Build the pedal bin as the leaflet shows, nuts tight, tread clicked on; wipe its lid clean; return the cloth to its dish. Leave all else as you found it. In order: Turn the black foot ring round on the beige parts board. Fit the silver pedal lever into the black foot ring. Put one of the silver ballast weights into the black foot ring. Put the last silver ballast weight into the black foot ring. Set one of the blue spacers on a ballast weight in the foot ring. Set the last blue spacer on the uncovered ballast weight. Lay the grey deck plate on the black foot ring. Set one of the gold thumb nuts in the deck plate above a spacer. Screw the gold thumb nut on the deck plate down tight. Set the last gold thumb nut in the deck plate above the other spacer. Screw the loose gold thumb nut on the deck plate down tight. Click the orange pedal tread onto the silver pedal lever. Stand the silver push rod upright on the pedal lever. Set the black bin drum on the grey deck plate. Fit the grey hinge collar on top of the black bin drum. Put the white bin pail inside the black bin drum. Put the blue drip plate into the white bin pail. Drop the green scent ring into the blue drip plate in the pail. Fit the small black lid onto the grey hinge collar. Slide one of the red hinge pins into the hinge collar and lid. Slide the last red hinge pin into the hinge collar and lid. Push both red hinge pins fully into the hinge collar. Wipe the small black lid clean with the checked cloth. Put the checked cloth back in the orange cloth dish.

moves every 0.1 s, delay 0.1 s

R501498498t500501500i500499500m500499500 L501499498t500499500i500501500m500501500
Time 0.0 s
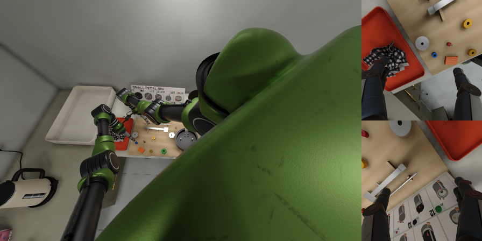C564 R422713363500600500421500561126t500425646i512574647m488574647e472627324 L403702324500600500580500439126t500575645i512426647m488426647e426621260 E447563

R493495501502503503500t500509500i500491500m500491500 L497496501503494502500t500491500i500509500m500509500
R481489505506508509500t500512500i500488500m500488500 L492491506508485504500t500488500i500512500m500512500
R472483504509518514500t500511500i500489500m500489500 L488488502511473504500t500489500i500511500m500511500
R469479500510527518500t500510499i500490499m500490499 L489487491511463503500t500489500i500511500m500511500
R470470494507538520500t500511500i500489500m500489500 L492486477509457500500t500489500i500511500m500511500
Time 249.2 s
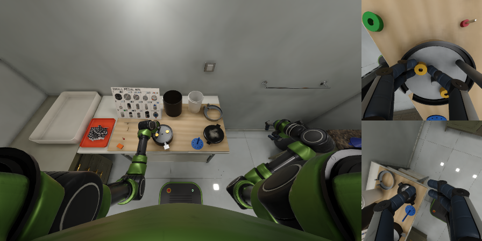C558 R625651325515594531545522413024t500479645i512520646m488520646e568654253 L451723355497600494551507586020t500519646i512482647m488481646e445655257 E500558

L501499499501577499500t500500499m500504500
L501499499501579498500t500494498i500504499m500502499
L501499499501579498500t500484495i500511497m500507497
L500499499500579498500t500477490i500518494m500514494
L500498499499577499500t500476489i500518493m500516493
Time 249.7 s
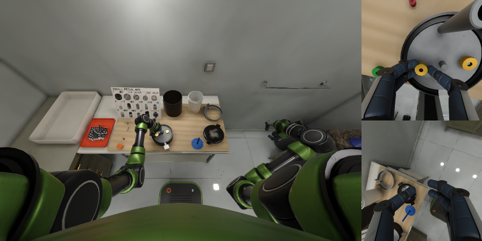C558 R625651325515594531545522413024t500479645i512520646m488520646e568654252 L451723355494600500600506501016t500518645i512484646m488484646e443653268 E500558

L499498499499571499500m500516493
L499498499499560499500
L499498499499541499500t500478490
hold
hold
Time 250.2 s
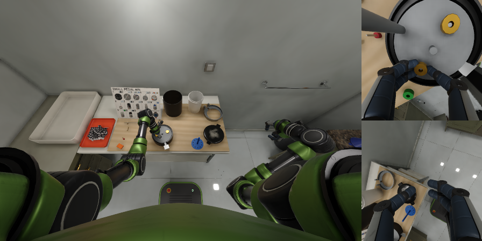C558 R625651324515594531545522413024t500479645i512520646m488520646e568654252 L451723354497600504569505428015t500517645i512485646m488484646e444648280 E500558

hold
hold
hold
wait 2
L500496501501498500500t500489496i500509497m500508497
L500495501501493500500t500499500i500501500m500501500
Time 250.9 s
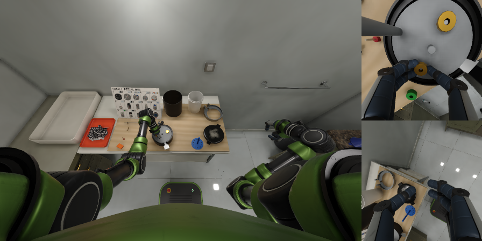C558 R625651324515594531545522413024t500479645i512520646m488520646e568654252 L451723354497600503566505425015t500517645i512485646m488484646e444648281 E500558

L500495502501483500500t500501500i500498500m500499500
L500496502500472500500t500502500i500497500m500497500
L500497501500455501500t500503499i500496499m500496499
L500499500500440500500t500504499i500494500m500495500
L500499500501429500500t500504499i500494500m500495500
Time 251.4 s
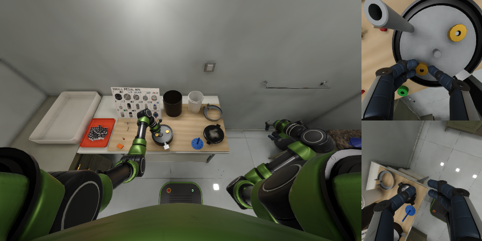C558 R625651325515594531545522413024t500479645i512520646m488520646e568654252 L451722355495600503587506451024t500522645i512482646m488481646e443649278 E500558

L500499500501424499500t500504500
L500499499501422499500t500501500
L500499499501422499500
L500499499501422499500t500500501
L500499500501423499500
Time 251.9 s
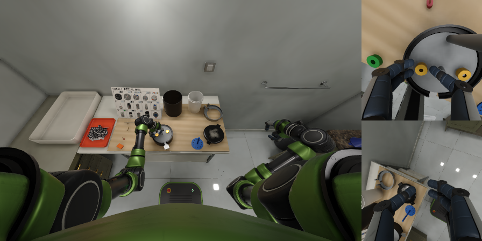C558 R625651325515594531545522413024t500479645i512520646m488520646e568655253 L451722355494600497587507548031t500525645i512477646m488477646e444653264 E500558

L500499501502430499500
L501500502503440499500
L501500501503459499500
hold
L500499500501491500500
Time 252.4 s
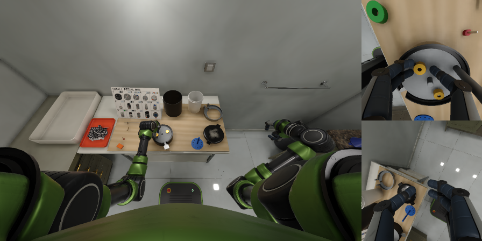C558 R625651325515594531545522413024t500479645i512520646m488520646e568654252 L451722356499600495524505597031t500525646i512476646m488477646e445655256 E500558

hold
hold
hold
L499501498499503500500t500495500i500503501m500503501
L499502497499507500500i500504501m500504501
L499502497499517500500t500494500i500505500m500504500
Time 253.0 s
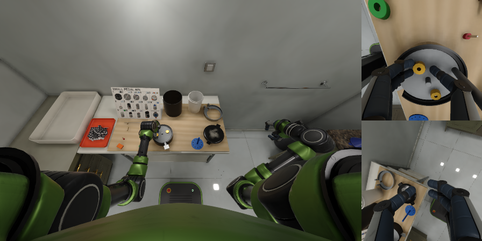C558 R625651325515594531545522413024t500479645i512520646m488520646e568654252 L451722356499600495520505598030t500524646i512477646m488477646e445655255 E500558

L500501497500528500500t500494500i500506500m500506500
L500500498500545499500t500494500i500506500m500506500
L500500498500560499500t500499500i500506500m500506500
L500500498500571499500t500494497i500504498m500503498
L501500498500576499500t500484493i500509496m500509496
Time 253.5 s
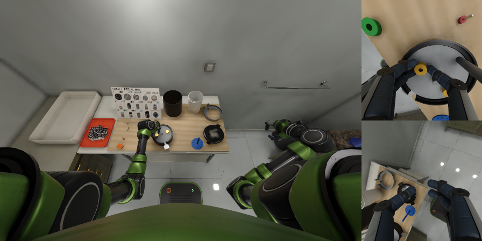C558 R625651325515594531545522413024t500479645i512520646m488520646e568654253 L451723355496600495558507581020t500519647i512483647m488483647e445655258 E500558

L501500499500578498500t500475488i500515493m500514493
L500499498500579498500t500475488i500516493m500516494
L499499498500579498500
L499499498499577498500
L498498498499570499500m500516494
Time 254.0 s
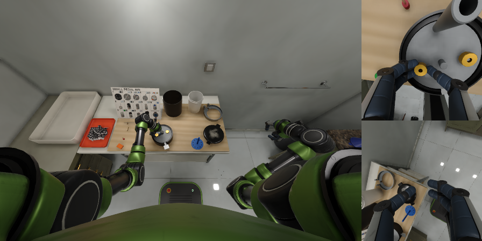C558 R624651325515594531545522413024t500479645i512520646m488520646e568654252 L451723355494600501599506491017t500517645i512484646m488483646e443652271 E500558

L498498498499560499500t500477490
L498498498499541500500
L498498499499523500500
hold
hold
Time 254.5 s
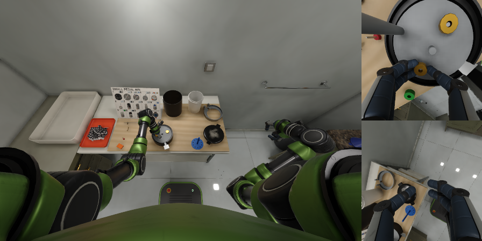C558 R624651324515594531545522413024t500479645i512520646m488520646e568654252 L451723354497600504568505427017t500517645i512484646m488483646e444648280 E500558

hold
hold
L498497500500497501500t500482492i500512495m500512495
L498496501500493501500t500494498i500504499m500504499
L498496501501483501500t500501500i500499500m500499500
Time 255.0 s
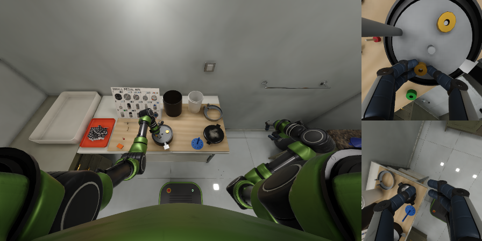C558 R625651324515594531545522413024t500479645i512520646m488520646e568654252 L451723354496600503566505425017t500518645i512484646m488483646e444648281 E500558

L498497501501472500500t500502500i500498500m500498500
L499497501501454500500t500502500i500496500m500497500
L500498501501439500500t500502499i500495500m500496500
L500499500500429500500t500503499i500495500m500495500
L500500500500424499500t500504500i500496500
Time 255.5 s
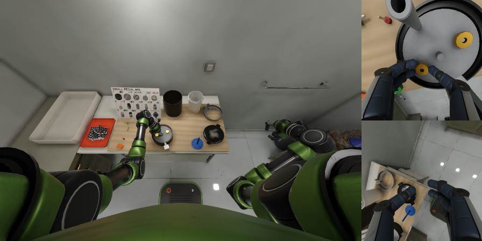C558 R625651324515594531545522413024t500479645i512520646m488520646e568654252 L451723355494600502594507468025t500522645i512480646m488480646e443650276 E500558

L500499500501423499500
L500499499501422499500t500501500
L500499499501422500500
L500499500502423500500
L500499501502430499500
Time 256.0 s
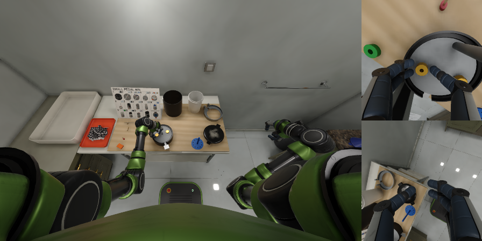C558 R625651325515594531545522413024t500479645i512520646m488520646e568654252 L451723355495600495575508566031t500525645i512477646m488477646e444654262 E500558

L500500502503440499500
L500500501503460499500
L501500501502478500500
hold
L500499499
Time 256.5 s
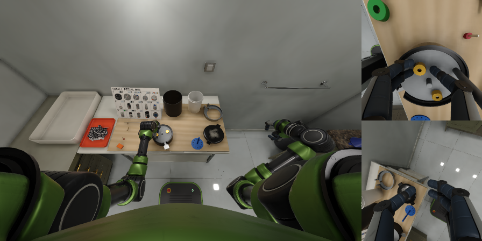C558 R625651325515594531545522413024t500479645i512520646m488520646e568654252 L451723356499600495521505598031t500525645i512477646m488477646e445655256 E500558

hold
hold
L500500498500502499500t500497500i500504500m500504500
L501501497500507499500t500496500
L501501497500517499500i500504500m500504500
L500500497500528500500t500496500i500504500m500505500
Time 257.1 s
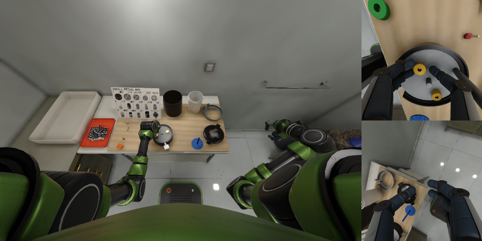C558 R625651325515594531545522413024t500479645i512520646m488520646e568654252 L451723356499600495522505597027t500523645i512479646m488479646e445655255 E500558

L500500498500545500500t500496500i500505500
L500499499500560500500m500504500
L501499499500571499500t500501500i500505500m500501500
L501499499500576499500t500501500i500502500m500499500
L501499499501578498500t500492497i500506498m500506498
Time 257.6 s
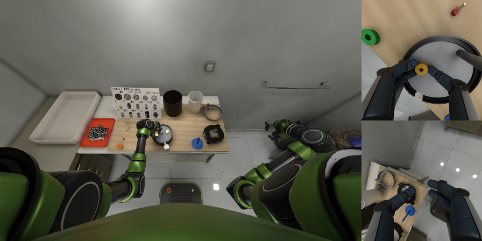C558 R625651325515594531545522413024t500479645i512520646m488520646e568655253 L451723355495600495573507568019t500520645i512484647m488483647e444654260 E500558

L500499499501578498500t500482493i500512495m500512495
L500499499500579498500t500476489i500517492m500518493
L500499499500577499500t500478490
L500498499499571499500m500516494
L500498499499560499500t500480491
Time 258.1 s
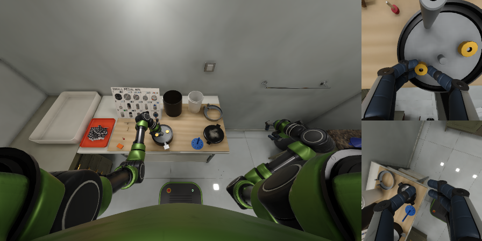C558 R625651325515594531545522413024t500479645i512520646m488520646e568654252 L451724354494600502595506471015t500518644i512485646m488485646e443651273 E500558

L500498499499541499500
hold
hold
hold
hold
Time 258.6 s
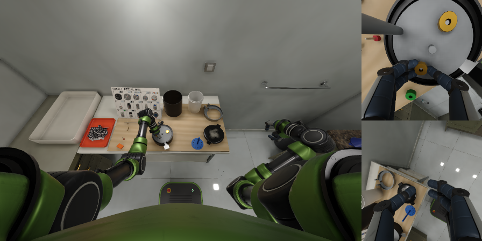C558 R625651324515594531545522413024t500479645i512520646m488520646e568654252 L451724354497600504566504425015t500517644i512485646m488485646e444648280 E500558

hold
L501497500500497501500t500485494i500513495m500512495
L501496501501493502500t500495499i500505499m500504499
L502496501501483502500t500501500i500499500m500499500
L502496501501471501500t500502500i500498500m500498500
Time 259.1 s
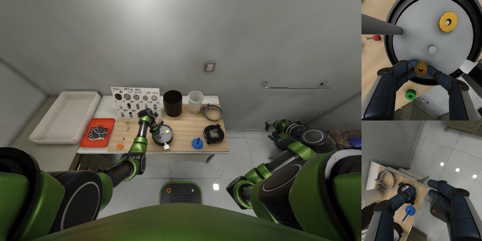C558 R625651324515594531545522413024t500479645i512520646m488520646e568654252 L452723354496600503568505427017t500518644i512484646m488484646e444648280 E500558

L501497502501454501500t500503499i500497499m500498499
L500498501501439501500t500504500i500496500m500498500
L500499501501429500500m500498499
L500499500501424500500t500501500i500498500
L499499500501423499500t500499500
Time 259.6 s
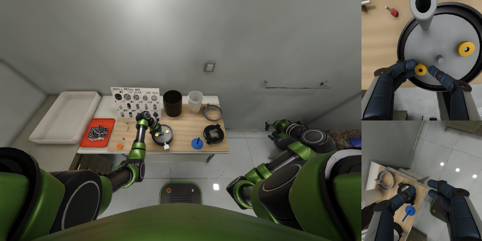C558 R625651324515594531545522413024t500479645i512520646m488520646e568654252 L452723355493600501599507488025t500522644i512480646m488479646e443651273 E500558

L499499500502422499500
L499499500502422499500t500500501i500498500m500499500
L500499500502423500500t500502501i500497501m500498501
L500499500502430499500t500503501
L500499501503440499500
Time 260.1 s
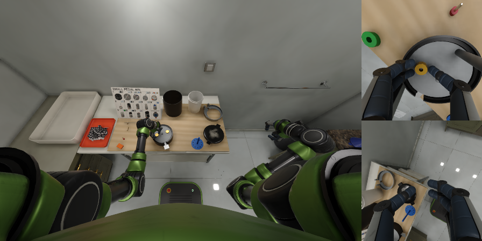C558 R625651325515594531545522413024t500479645i512520646m488520646e568654253 L451723355495600494560508579027t500522645i512478646m488478646e444654260 E500558

L500500501503460499500i500499500m500499500
L500500501502477500500m500499500
Lt500501500
hold
L500499499
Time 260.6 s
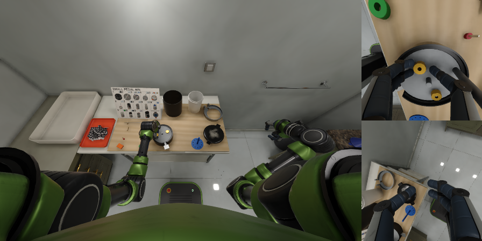C558 R625651325515594531545522413024t500479645i512520646m488520646e568654252 L451723356498600495520505598031t500524645i512477647m488477647e445655255 E500558

hold
hold
L499500498500503499500t500496500i500504500m500504500
L499501498500508499500i500505500m500505500
L499501498500517499500t500495500i500505500m500505500
L500501498500528499500t500495500i500505500m500505500
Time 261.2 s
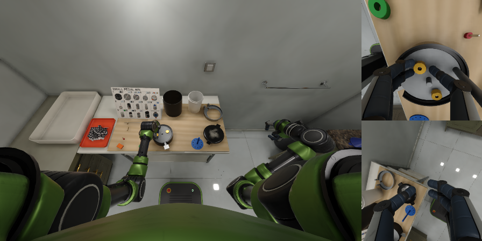C558 R625651325515594531545522413024t500479645i512520646m488520646e568654252 L451723356498600495522505597026t500522645i512479647m488479647e445655255 E500558

L500500498500545500500t500496500i500505500m500502500
L500500498500561500500t500495500i500501500m500499500
L500500499500571500500t500493497i500507497m500506498
L501500499500577499500t500484493i500513495m500512496
L501499498500578498500t500478489i500518492m500518493
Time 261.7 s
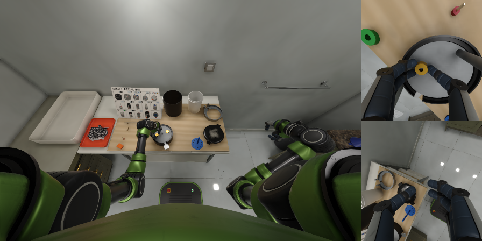C558 R625651325515594531545522413024t500479645i512520646m488520646e568654253 L451723355495600496573507568019t500519646i512482647m488482646e444654260 E500558

L500498498500579498500m500516494
L500498498500579498500t500479490
L499498498500578498500i500516494m500516494
L499498498500571499500
L499498498499560499500
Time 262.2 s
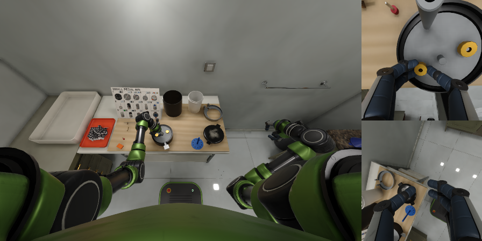C558 R625651324515594531545522413024t500479645i512520646m488520646e568654252 L451724354494600502595506470015t500517644i512485646m488485646e443651273 E500558

L499498499499541500500
hold
hold
hold
hold
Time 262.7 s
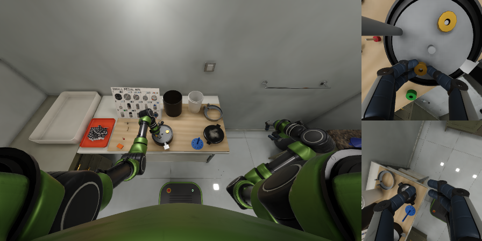C558 R625651324515594531545522413024t500479645i512520646m488520646e568654252 L451724354496600504566505425015t500517644i512485646m488485646e444648280 E500558

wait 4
L499497500
hold
hold
L499496500500497499500t500484493i500512495m500512495
L500495501500493499500t500495498i500504499m500504499
L500495501500483499500t500501500i500499500m500499500
L500495501500472499500t500502500i500498500m500498500
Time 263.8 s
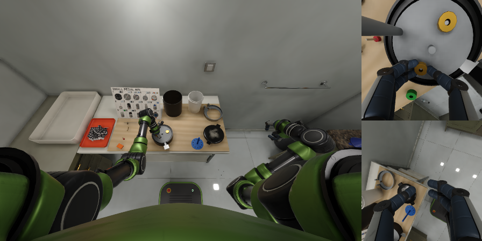C558 R625651324515594531545522413024t500479645i512520646m488520646e568654252 L451723354497600504567505426016t500518644i512485646m488484646e444648280 E500558

L500496501500455500500t500502500i500496500m500497500
L500498500500440500500t500503500i500495500m500496500
L500500499500429500500t500504500i500494500m500495500
L500500499500424499500t500504500m500495500
L500500499500422499500t500502500
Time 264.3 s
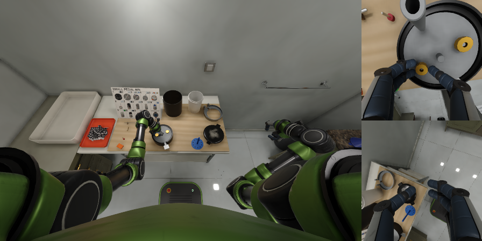C558 R625651325515594531545522413024t500479645i512520646m488520646e568654252 L451722355494600501597506477026t500523645i512479646m488480646e443651274 E500558

L500499499500422499500
L500499499500422499500
L500499500501423500500
L500499501502430500500
L501499502502440500500
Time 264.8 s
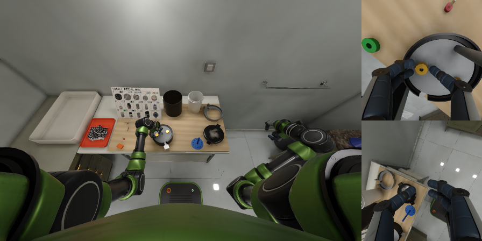C558 R625651325515594531545522413024t500479645i512520646m488520646e568654253 L451723355496600494568507573031t500524645i512477646m488476646e444654260 E500558

L501500501502459499500
hold
hold
L500499499
hold
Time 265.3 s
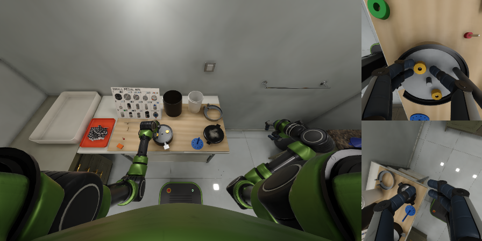C558 R625651325515594531545522413024t500479645i512520646m488520646e568654252 L451723356500600495521505598031t500524645i512477646m488476646e445655256 E500558

hold
L499501498500503501500t500497500i500503500m500504500
L499502498500507501500t500496500i500504500
L500502498500517501500m500504500
L500501498500528500500t500496500i500504500m500505500
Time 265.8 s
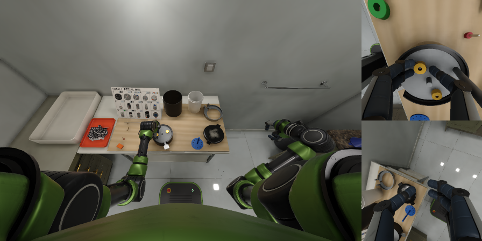C558 R625651325515594531545522413024t500479645i512520646m488520646e568654252 L451723356499600495522505597027t500522645i512479646m488479646e445655255 E500558

L500500498500545500500t500496500i500504500
L500500499500560500500m500505500
L500500499500571499500t500501500i500501500m500505500
L501499499500576499500i500499500m500505500
L500499499500578498500t500495498i500503499m500502499
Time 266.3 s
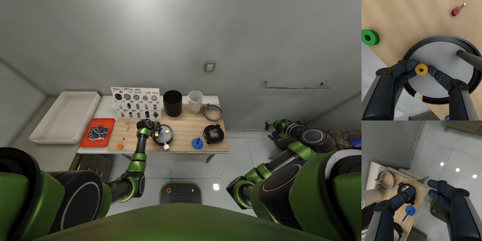C558 R625651325515594531545522413024t500479645i512520646m488520646e568654253 L451724355495600495573507568019t500520645i512482646m488484647e444654260 E500558

L500499500500578498500t500485495i500510497m500507497
L500499500500579498500t500478491i500517494m500514493
L500498500500577498500t500478490i500517494m500516493
L499498499500571499500m500517493
L499498499499560499500
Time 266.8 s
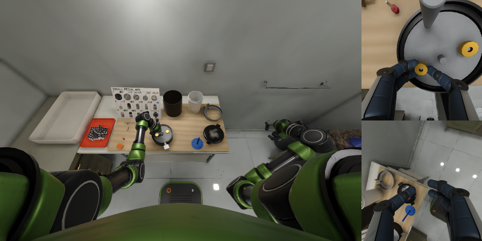C558 R625651325515594531545522413024t500479645i512520646m488520646e568654253 L451724355494600502595506471015t500517644i512484646m488486646e443651274 E500558

L500498500499541500500
L500497500499523500500i500516493
hold
hold
hold
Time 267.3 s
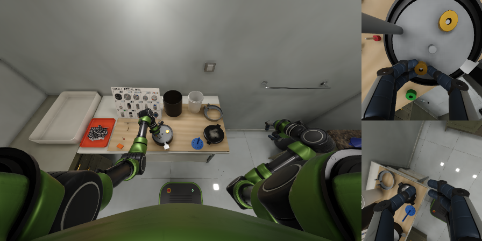C558 R625651324515594531545522413024t500479645i512520646m488520646e568654252 L451724354497600504566505425015t500517644i512484646m488486646e444648280 E500558

hold
L501497501501497501500t500484494i500513495m500513495
L502495502501493501500t500495498i500504498m500504498
L502495502501483501500t500501500i500499500m500499500
L502496502501471501500t500502500i500498500m500498500
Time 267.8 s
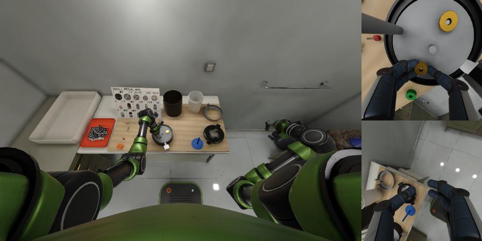C558 R625651324515594531545522413024t500479645i512520646m488520646e568654252 L452724354496600504568505427017t500518645i512483646m488485646e444648280 E500558

L501497502501454501500t500503500i500497500m500498500
L501498502501439501500t500504500i500496500m500497499
L500499501501429500500t500505500i500495500m500494499
L500499500501424499500m500494499
L499499499501422499500i500497500m500495500
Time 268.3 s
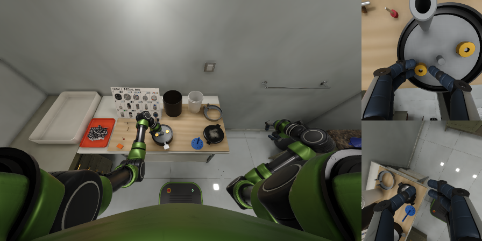C558 R624651324515594531545522413024t500479645i512520646m488520646e568654252 L452723355493600501599507487028t500523645i512479646m488479646e443651273 E500558

L499499499501421499500t500501501m500498501
L500499501502421499500
L500500501502423499500m500501500
L500499501502430499500m500501500
L500499501503441500500
